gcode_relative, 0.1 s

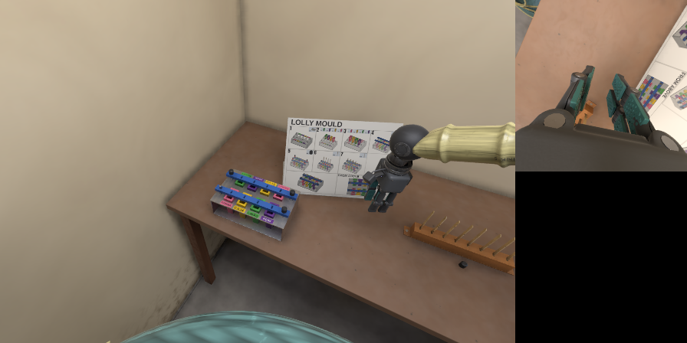R 699 -136 177, 0 1 -100, 94 33 1, 34. Base. Camera 126 29 778, 66 26 -71, 37 -93 0

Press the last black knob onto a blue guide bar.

G91 G1 X-0.2 Y-23.5 Z-1.5 A0.2 B0.0 C-1.8 S33.6
